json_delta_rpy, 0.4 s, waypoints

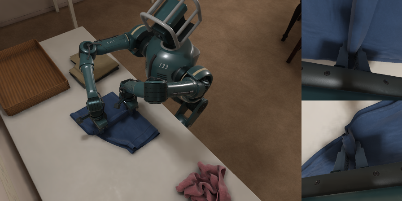R 483 7 797, 1 0 -100, 1 -100 0, 14. L 295 1 797, 0 -1 -100, 1 -100 1, 13. Base. Camera 727 709 1886, -41 -49 -77, -79 62 2

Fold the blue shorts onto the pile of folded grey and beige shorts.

{"right": {"position": {"x": -0.2, "y": -0.3, "z": -5.4}, "rotation": {"roll": -0.1, "pitch": 0.3, "yaw": 0.0}, "grip": 0.04}, "left": {"position": {"x": -0.3, "y": 0.7, "z": -5.4}, "grip": 0.04}, "base": {"forward": -0.1, "left": 0.0, "turn_left": 0.0}}
